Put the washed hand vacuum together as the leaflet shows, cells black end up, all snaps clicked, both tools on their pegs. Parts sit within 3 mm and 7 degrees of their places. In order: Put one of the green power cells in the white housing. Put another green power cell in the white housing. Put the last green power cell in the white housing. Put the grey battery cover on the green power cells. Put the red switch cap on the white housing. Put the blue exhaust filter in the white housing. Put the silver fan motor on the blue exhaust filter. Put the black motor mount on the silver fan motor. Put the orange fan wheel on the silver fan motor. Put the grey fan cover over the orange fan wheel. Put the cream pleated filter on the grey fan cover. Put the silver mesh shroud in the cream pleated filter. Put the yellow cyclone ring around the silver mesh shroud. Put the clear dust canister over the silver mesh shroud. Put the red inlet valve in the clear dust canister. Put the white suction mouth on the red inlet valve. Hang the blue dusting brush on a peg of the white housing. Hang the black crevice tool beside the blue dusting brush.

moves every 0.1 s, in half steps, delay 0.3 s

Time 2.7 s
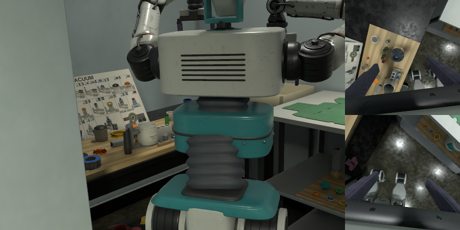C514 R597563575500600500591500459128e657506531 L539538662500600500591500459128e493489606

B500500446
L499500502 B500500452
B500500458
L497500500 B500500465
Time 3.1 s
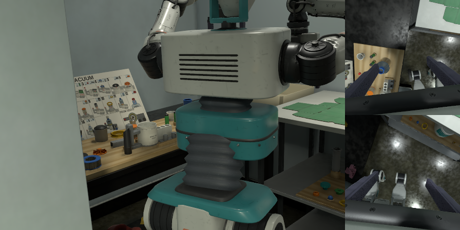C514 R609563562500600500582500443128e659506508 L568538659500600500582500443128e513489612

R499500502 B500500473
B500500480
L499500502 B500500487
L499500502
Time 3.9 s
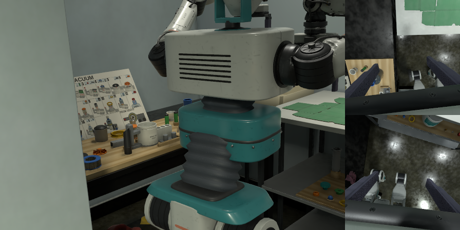C514 R616563552500600500574500432128e659506492 L588538653500600500574500432128e527489614

B550500500
B557500500
B561500499
B563500499
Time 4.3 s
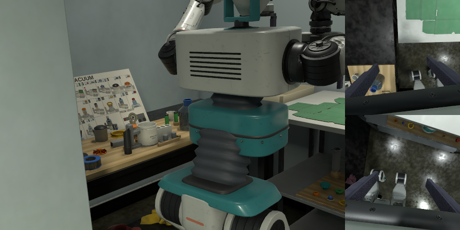C514 R627563565500600500574500432128e670506504 L599538666500600500574500432128e538489627

L500500500 B562500500
B557500500
B550500500
B542500500
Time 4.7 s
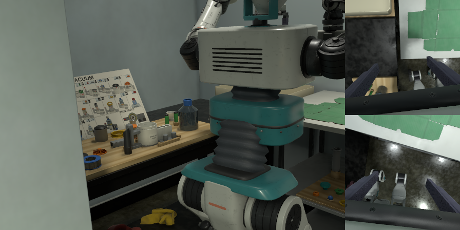C514 R646564585500600500574500432128e689506524 L618538686500600500574500432128e557489647

B531500500
B519500500
hold
B500500504
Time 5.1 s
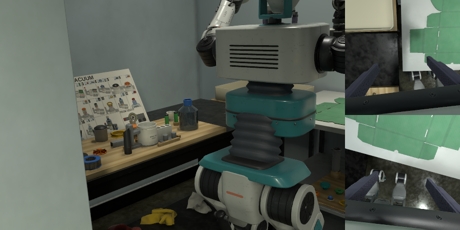C514 R659564600500600500574500432128e701506538 L631539701500600500574500432128e570489661

B499500510
B500500516
B500500523
L497500500 B501500529
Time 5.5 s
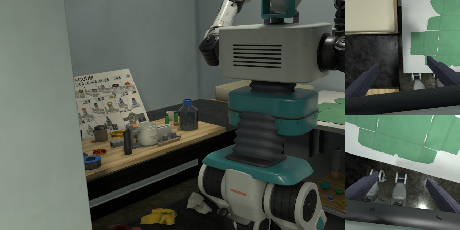C514 R659563601500600500575500433128e703506541 L630538702500600500574500433128e569489662

B501500535
L499500502 B500500541
R499500502 B500500547
B500500552
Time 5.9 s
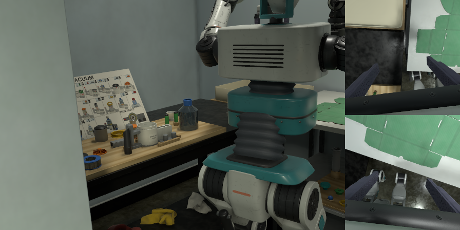C514 R655563608500600500580500440128e704506552 L617538706500600500580500440128e560488661

B500500557
B500500562
L497500500 B500500566
B500500569
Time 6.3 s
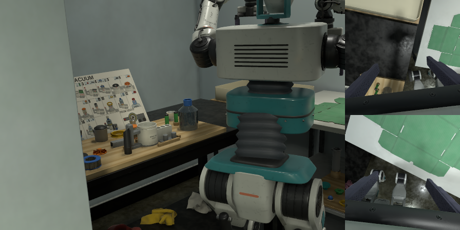C514 R645564620500600500588500453128e702506572 L593538710500600500588500453128e543489657

B500500573
B500500576
B500500579
B500500581
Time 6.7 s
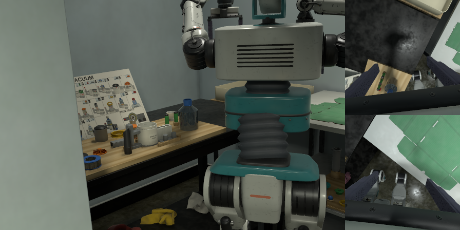C514 R630563632500600500596500473128e696506598 L559538710500600500596500473128e522489647

B500500582
B500500583
B500500584
B500500584
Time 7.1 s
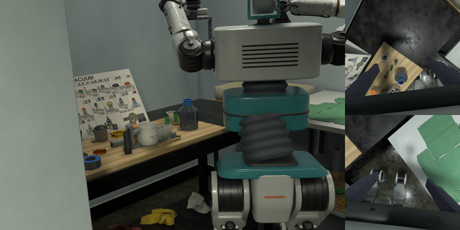C514 R609563643500600500600500497128e682506625 L522538700500600500600500497128e501489630

B500500583
B500500582
B500500580
B500500578
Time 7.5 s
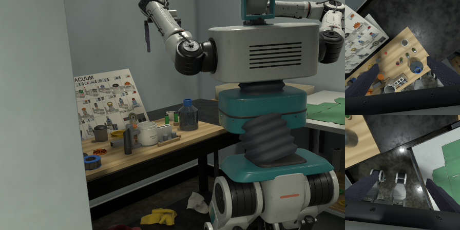C514 R589563647500600500598500520128e666506644 L491538684500600500598500520128e488489614

B500500576
B500500574
B500500570
B500500566
